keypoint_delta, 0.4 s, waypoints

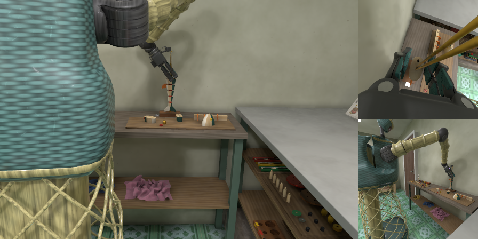R -31 238 1682, 63 78 4, 5 1 -100, 43. Base. Camera 463, 1 28 96, 100 -3 0

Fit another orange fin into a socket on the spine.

R484495499500501505501501496 B500500500
